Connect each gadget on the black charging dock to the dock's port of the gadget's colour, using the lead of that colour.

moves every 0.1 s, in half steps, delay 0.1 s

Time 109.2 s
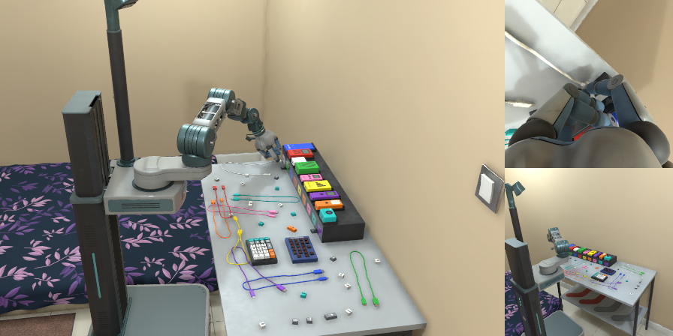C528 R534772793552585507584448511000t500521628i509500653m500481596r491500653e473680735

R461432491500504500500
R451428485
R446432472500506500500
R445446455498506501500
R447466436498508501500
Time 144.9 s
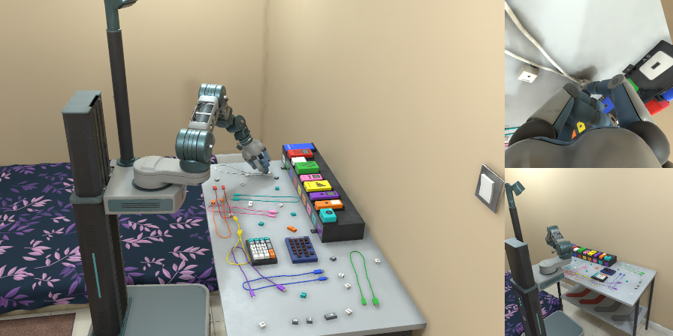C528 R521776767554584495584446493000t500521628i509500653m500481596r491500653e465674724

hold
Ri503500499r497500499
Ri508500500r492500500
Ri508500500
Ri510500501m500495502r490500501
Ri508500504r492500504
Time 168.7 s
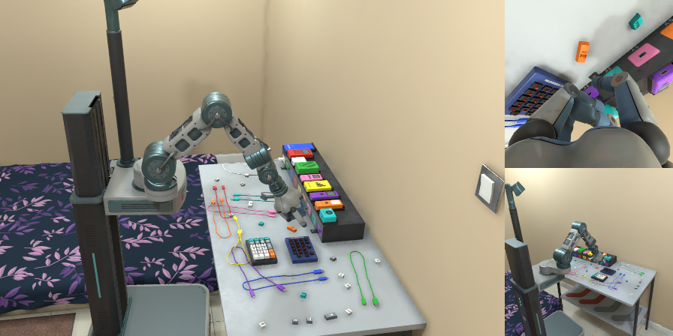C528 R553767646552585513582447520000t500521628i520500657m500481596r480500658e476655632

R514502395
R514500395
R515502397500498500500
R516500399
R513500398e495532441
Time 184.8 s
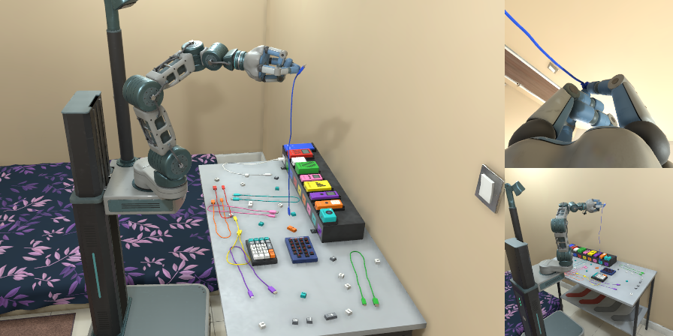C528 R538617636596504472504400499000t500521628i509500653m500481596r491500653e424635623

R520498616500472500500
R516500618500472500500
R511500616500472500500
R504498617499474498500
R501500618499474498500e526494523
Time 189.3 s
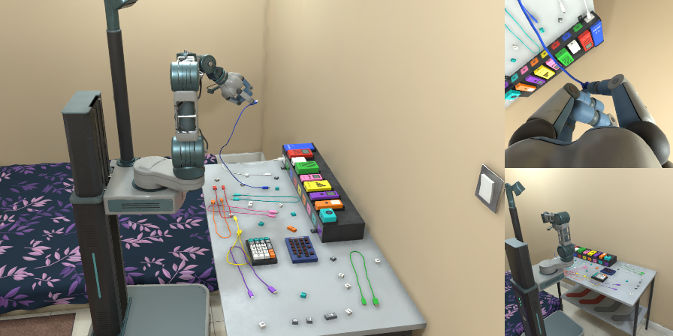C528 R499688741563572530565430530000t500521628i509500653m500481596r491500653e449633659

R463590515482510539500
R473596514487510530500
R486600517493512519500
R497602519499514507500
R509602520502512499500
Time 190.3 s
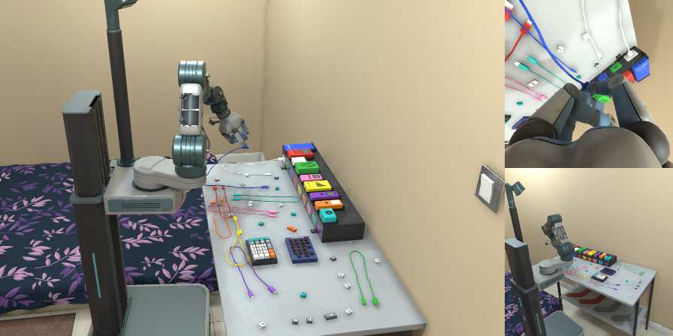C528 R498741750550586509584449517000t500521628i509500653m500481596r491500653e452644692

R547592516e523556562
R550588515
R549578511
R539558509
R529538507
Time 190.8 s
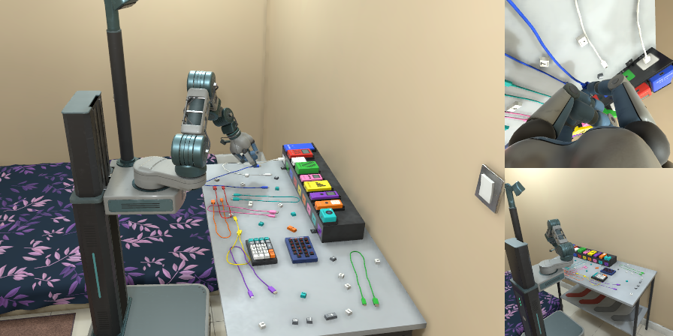C528 R510764754551585508584448514000t500521628i509500653m500481596r491500653e459657706

R514518502
R505506502502500499500
R500500500
hold
hold
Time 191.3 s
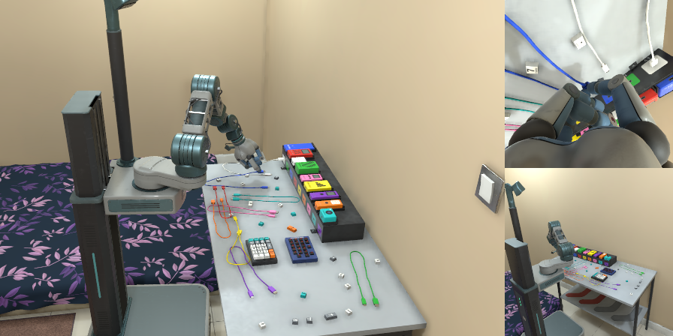C528 R512768755552585509584447514000t500521628i509500653m500481596r491500653e461659707

hold
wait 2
R505498478501502502500
R513498455500504504500
R516496438501504506500
R518498437501504506500
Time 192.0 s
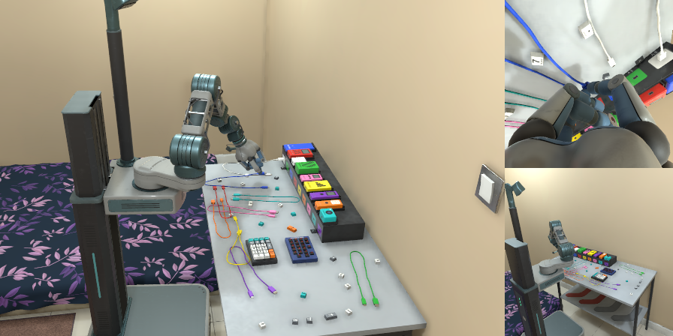C528 R514767747550586508586450512000t500521628i509500653m500481596r491500653e462656701

R515498445499504507500
R511498456498504505500
R506498475
hold
hold
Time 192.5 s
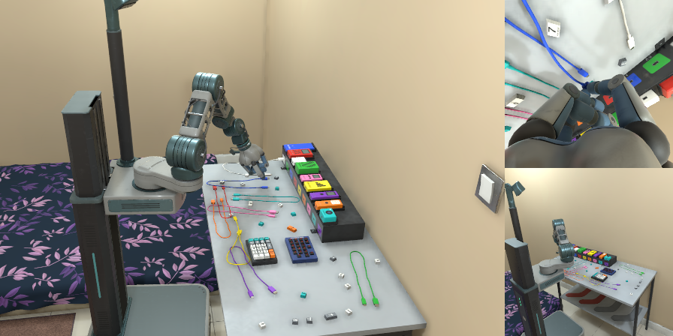C528 R517767737547588506587453510000t500521628i509500653m500481596r491500653e464654696

hold
hold
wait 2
R500494500500514500500
R501490502500526500500
R502490504500532500500
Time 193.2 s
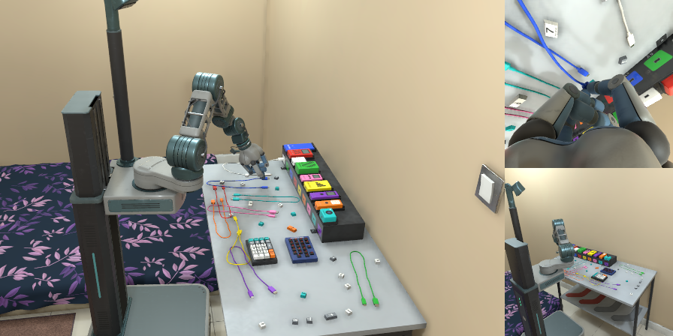C528 R517766737547588502588453502000t500521628i509500653m500481596r491500653e464654697

R503492503500530500500
R503502503500520500500
R501514502500510500500
R501520502
R500520500
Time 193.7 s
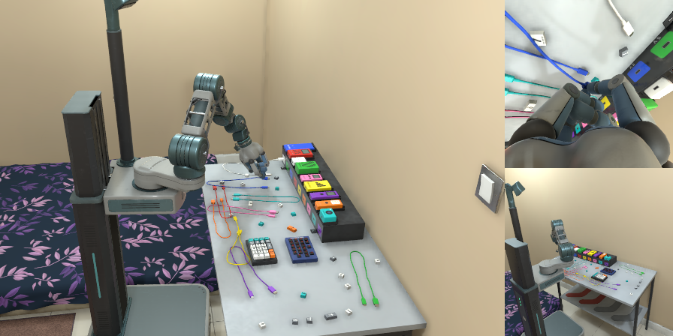C528 R517768738547588494587453488000t500521628i509500653m500481596r491500653e464657702

R500520500
R500522500
R500522500
R500522500
R500522500
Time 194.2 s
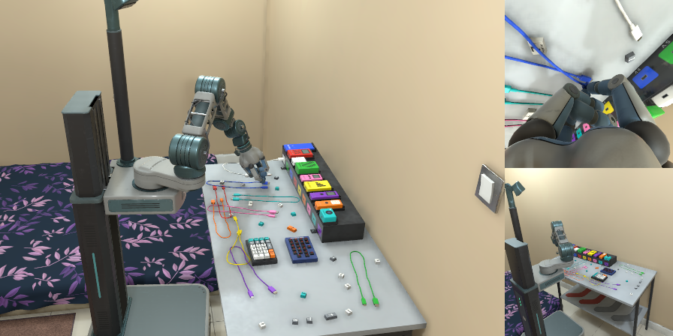C528 R517773738547588494587453488000t500521628i509500653m500481596r491500653e465659704

R500518500
R500510500
hold
hold
Ri508500500r492500500
hold
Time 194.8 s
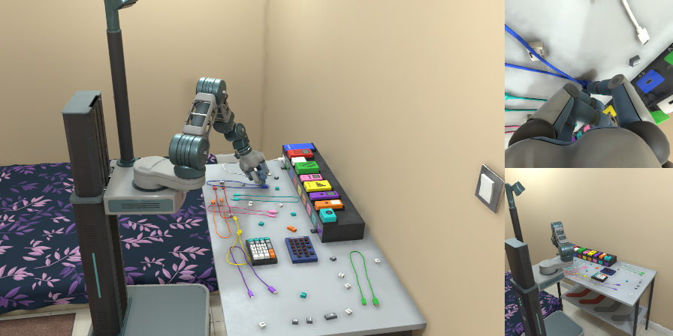C528 R517776738547588494587453488000t500521628i509500652m500481596r491500653e466662705

Ri508500500r492500500
Ri512500502r488500502
Ri507500504r493500504
Ri503500504r497500504
Ri498500503r501500503
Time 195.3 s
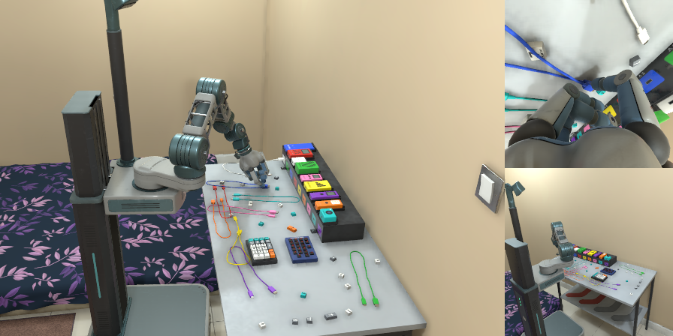C528 R517776738547588494587453488000t500521628i521500654m500481596r478500655e466662705

Ri498500502
Rr501500501
hold
hold
R493506503499504494500e487516510
R487510506499508487500
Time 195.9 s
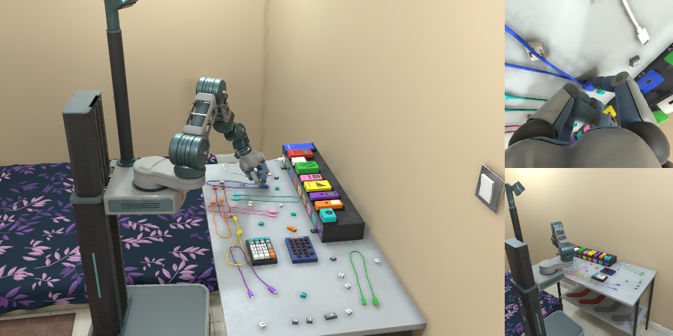C528 R517776738547588494587452488000t500521628i520500657m500481596r480500658e465663706

R488508503498506490500
hold
R502500499
hold
Ri492500500r508500500
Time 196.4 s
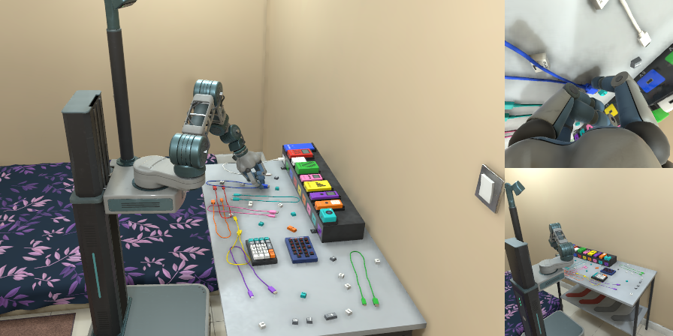C528 R516777739552585492584448486000t500521628i520500657m500481596r480500658e463665709

hold
Ri492500500r509500500
Ri491500499r509500499
Ri491500499r509500499
Ri491500499r510500498
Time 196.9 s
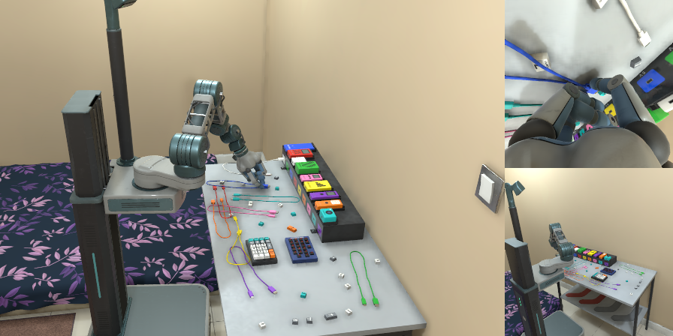C528 R516777739552585492584448486000t500521628i515500659m500481596r484500660e463665709

Ri489500498r513500496
Ri485500494r518500492
Ri482500491r518500491
hold
hold
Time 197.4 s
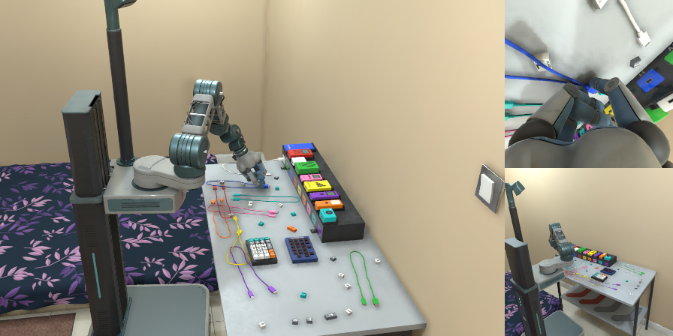C528 R516777739552585492584447486000t500521628i515500661m500481596r485500661e463665709

R500484500
R498464501500498500500
R495448504500492500500
R498442510500484500500
R518446525499478498500
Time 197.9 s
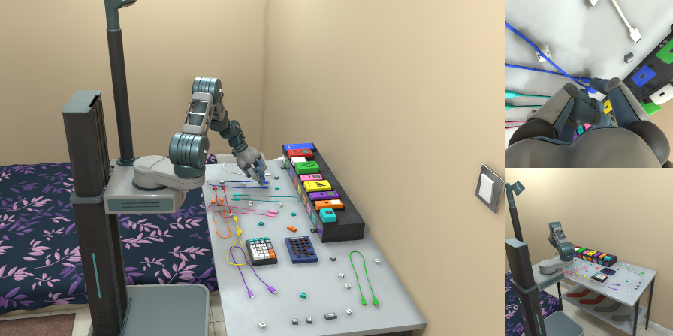C528 R515769739552585494584448489000t500521628i515500661m500481596r485500661e461658704

R541458538499472498500
R562478549500472500500
R570496552500474500500
R559522544502476495500
R539542533501478488500
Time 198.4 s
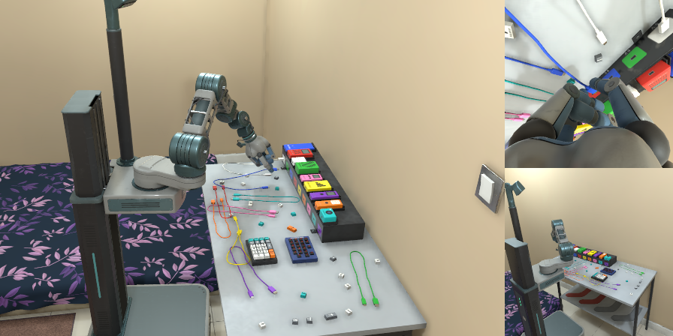C528 R528762751553585506584447510000t500521628i515500661m500481596r485500661e469659704

R516544517502484486500
R501536508503490488500
R496522502
hold
hold
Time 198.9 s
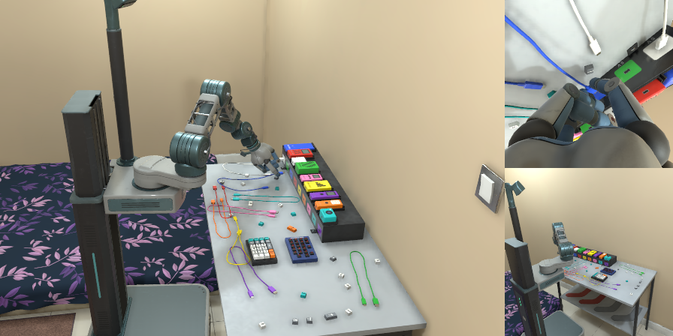C528 R532771754559580513578440517000t500521628i515500661m500481596r485500661e470665708

hold
hold
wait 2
R510502502499502503500
R520502504496502506500
R524504505494502507500
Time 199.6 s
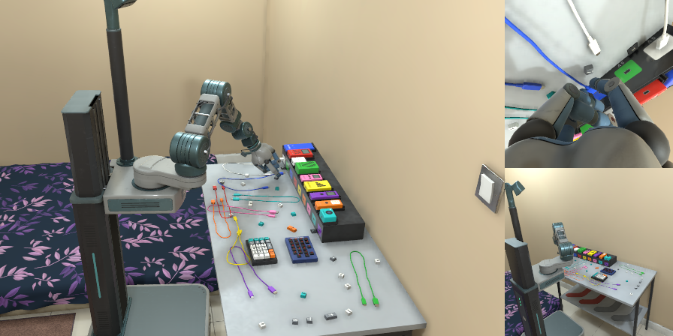C528 R534771755557581512579442517000t500521628i515500661m500481596r485500661e471665709

R524502505496502506500
R521502504498502505500
R519502503497502503500
R514502502
R510500502
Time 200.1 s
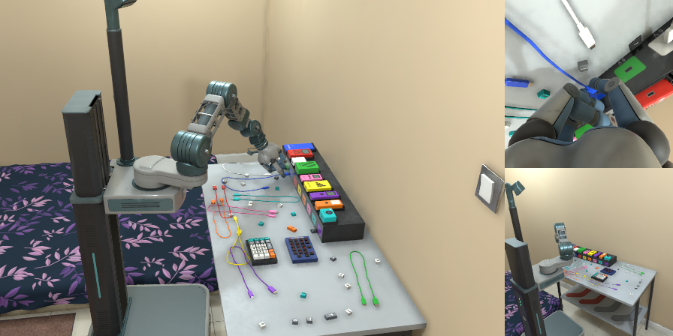C528 R539772756554584508582445518000t500521628i515500661m500481596r485500661e476667710

R509500500
R509498500
hold
R507500501
hold
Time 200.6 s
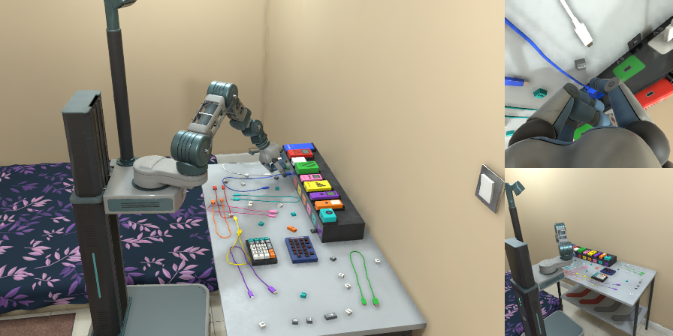C528 R540772756554584508582445518000t500521628i515500661m500481596r485500661e476667711

R504500500
hold
R504504500501500493500
R504506498503500488500
R504504498502500490500
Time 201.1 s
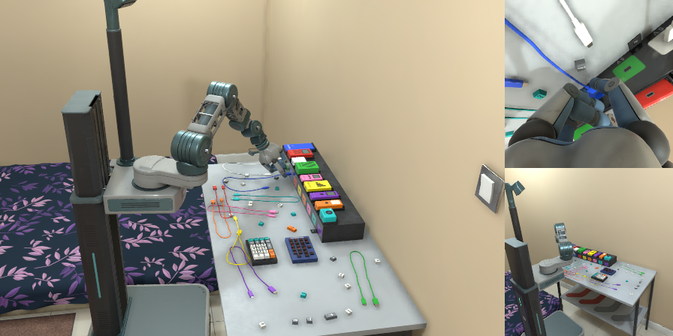C528 R540773756557582509580442517000t500521628i515500661m500481596r485500661e475668711

R506500499501500497500e499506498
R509496500499500512500e513498485
R512490501495500524500
R511490500497500519500
hold
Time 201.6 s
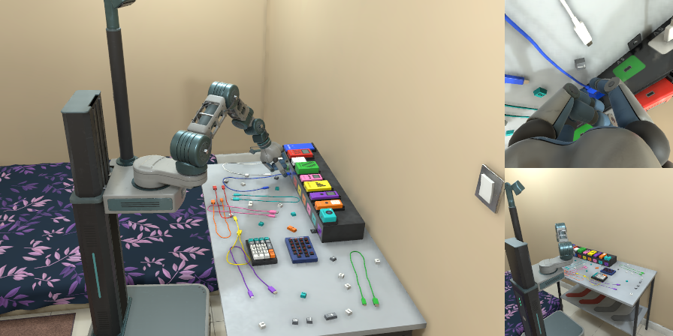C528 R540772756548587507585451519000t500521628i515500661m500481596r485500661e478667709

R506504499501502488500
R504508498505502476500
R504508500504500480500
R506502499
hold
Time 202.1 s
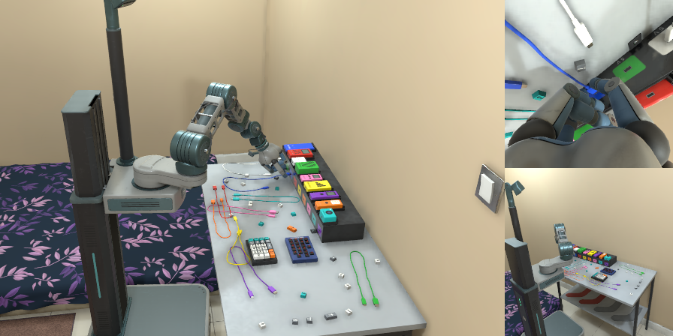C528 R540773756557582509580442518000t500521628i515500661m500481596r485500661e475668711

hold
R511496500498500510500
R513494501497500519500
R513494501
hold
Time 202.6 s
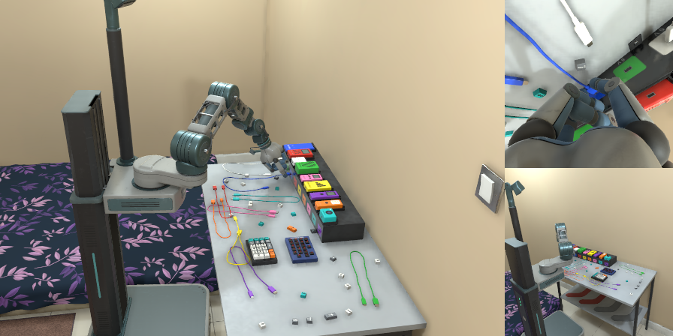C528 R540772756550586508584450519000t500521628i515500661m500481596r485500661e478667709

R509504500502502490500
R508508499503502481500
R508506499503500483500
R509500500501500493500
R513498501499500503500
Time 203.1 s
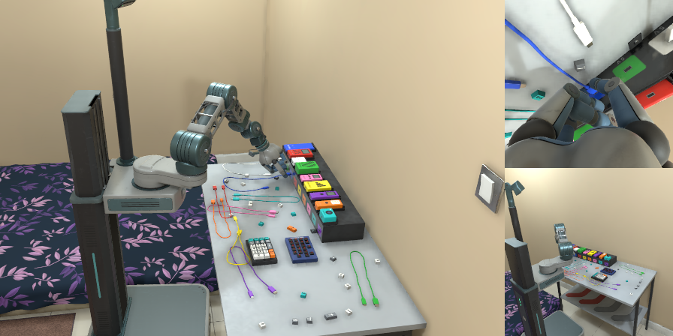C528 R540773756557582509580443518000t500521628i515500661m500481596r485500661e476668711

R513496501500502509500
R513496501501502506500
hold
hold
R506498499
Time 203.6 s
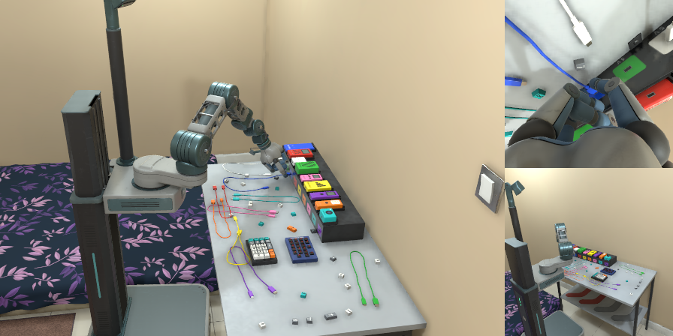C528 R541772756553585508583447518000t500521628i515500661m500481596r485500661e477668710

R504498498
R502500499
hold
hold
Ri504500500r496500500
Ri506500500r494500500
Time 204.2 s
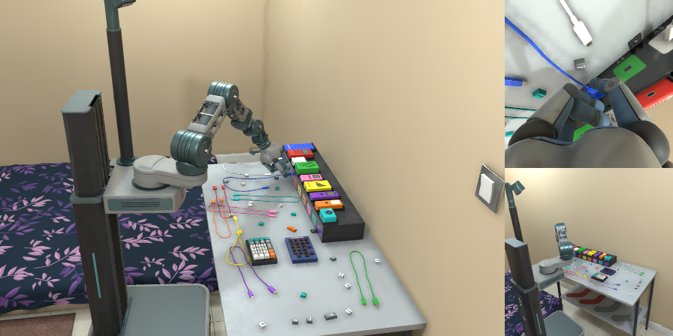C528 R540772756553584508582446518000t500521628i515500661m500481596r485500661e477667710

Ri507500500r493500500
R502500499
Ri501500499r499500499
Ri499500498r501500498
Ri498500497r502500497
hold
Ri500500498r500500498
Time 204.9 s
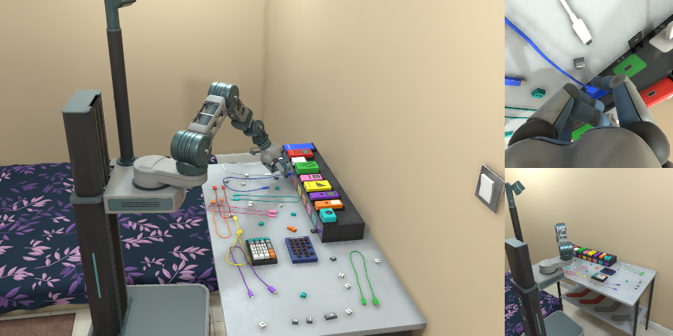C528 R541772756553584508582446518000t500521628i519500658m500481596r481500658e477667710

hold
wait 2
R493502499501500502500
R488504499503502503500
R488504499
R492506497503502501500
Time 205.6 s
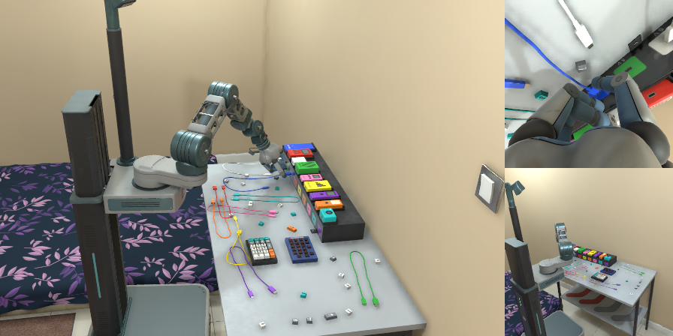C528 R539773756552585509583447516000t500521628i520500657m500481596r480500657e476667710

hold
hold
hold
Ri492500500r508500500
hold
Ri491500500r509500500
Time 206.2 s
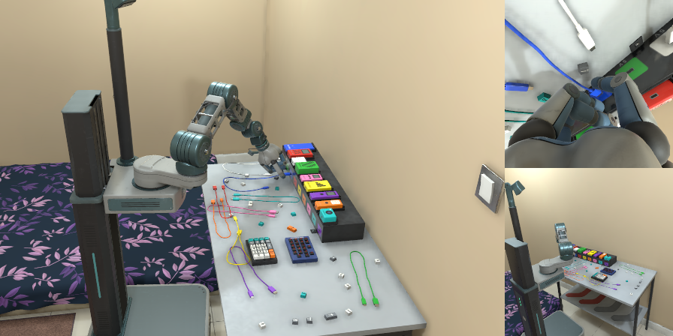C528 R539774756552585509583447515000t500521628i517500658m500481596r483500658e476667709

hold
hold
Ri498500500r502500500
Ri497500499r504500499
Ri496500499r505500499
R500500500i494500498r506500498
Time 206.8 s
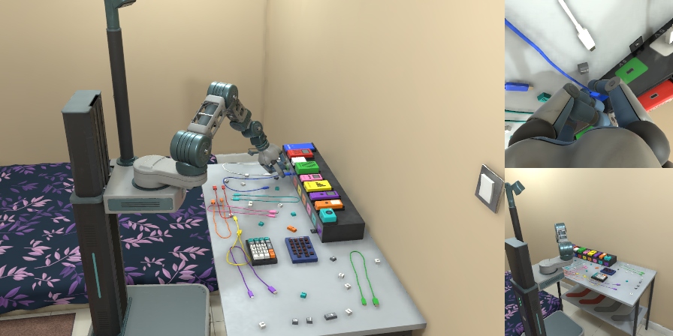C528 R538774756552585509583447515000t500521628i511500658m500481596r489500658e476667709

Ri493500497r507500497
Ri492500496r507500496
Rr507500495
hold
R503500501
R508498503500502500500
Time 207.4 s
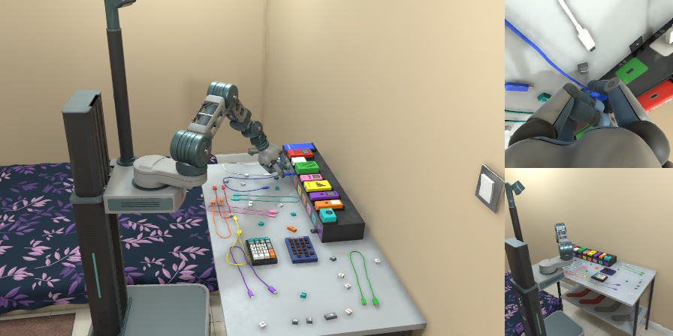C528 R538774756552585509583447515000t500521628i510500658m500481596r489500658e476667710

R510498502
R514498502
R518498501i500500499r502500500
R521498502r503500500
R525498502r504500500
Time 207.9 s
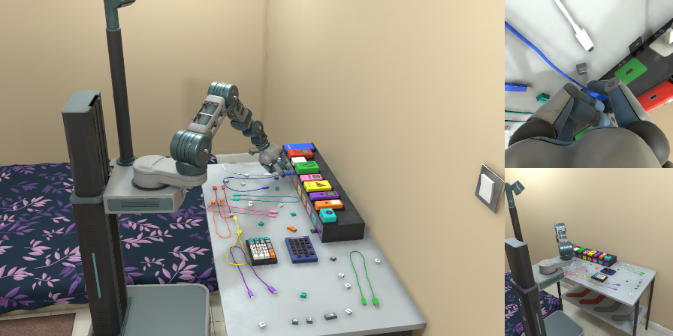C528 R539774756552585509584448515000t500521628i510500657m500481596r489500658e477668710

R526498504r505500500
R526496504i497500500r504500499
Ri495500499
R518498505
hold
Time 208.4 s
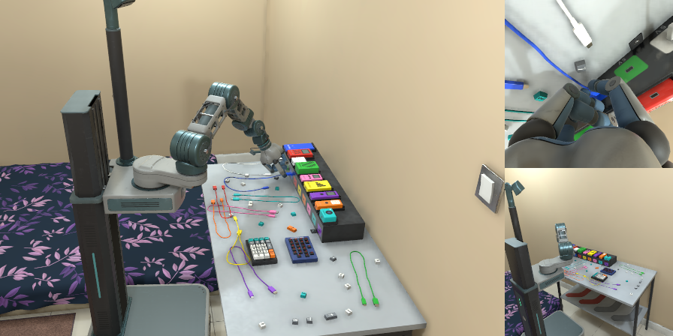C528 R540773756551585508584448515000t500521628i510500658m500481596r490500659e478668710

R517500503
R510500502
R503500501
R502500499
Ri499500499r501500498
Ri498500498r501500497
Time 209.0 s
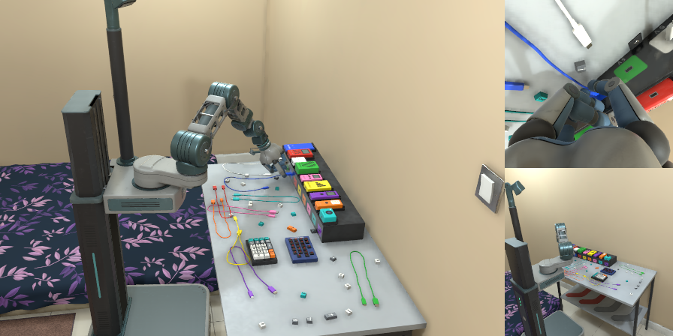C528 R540773756552585509584447515000t500521628i511500658m500481596r490500659e477667710

Ri497500497r499500498
Ri509500500r491500500
Ri509500500r492500500
Rr492500500
Ri510500501r494500501
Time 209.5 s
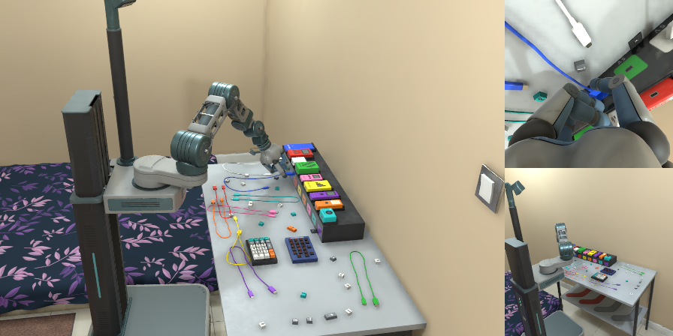C528 R541773756552585509584447514000t500521628i518500657m500481596r482500657e477668710

Ri504500501r498500501
Ri501500500
Rr501500500
Ri498500499
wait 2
R491480500i499500500
R481462502
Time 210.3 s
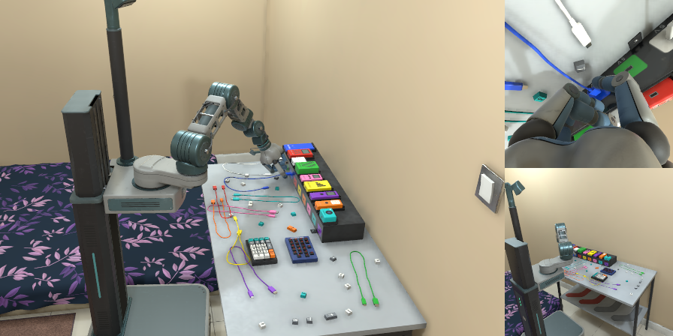C528 R540773756552585509583447515000t500521628i521500657m500481596r480500658e477667709

R463462515500506500500
R449478527500512500500
R436494544500514500500
R436504544500516500500
R447508537500512500500
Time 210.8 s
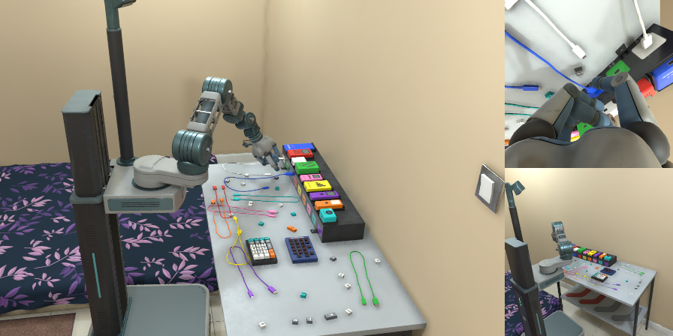C528 R528767763553585505584447508000t500521628i520500657m500481596r480500658e468664715

R463506525500508500500
R482502513
R495500504498502501500
hold
hold
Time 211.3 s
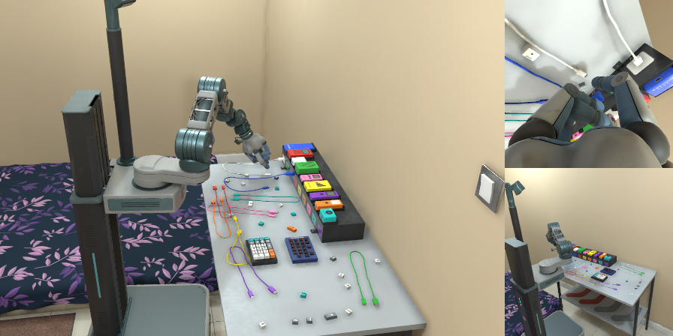C528 R521768767553585502585447503000t500521628i520500657m500481596r480500658e466665719

hold
hold
hold
R499520498502498499500
R497538497502496499500
R497542497
